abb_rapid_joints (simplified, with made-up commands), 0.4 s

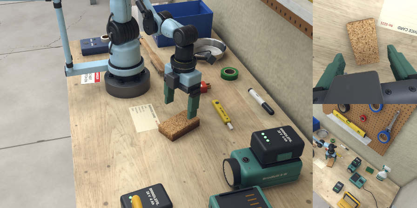R joints -25 0 131 -4 90 89, 267 110 81, 3 -7 -100, -90 -44 0, 84. Camera 1050 -128 699, -78 17 -60, 23 97 -3
MoveAbsJ [-25.4,0.1,131.3,-4.2,90.0,89.2], v10, fine, tool0;
g_MoveTo 84.2;

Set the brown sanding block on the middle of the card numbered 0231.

MoveAbsJ [-24.9,3.8,136.2,-3.8,90.2,89.1], v50, fine, tool0;
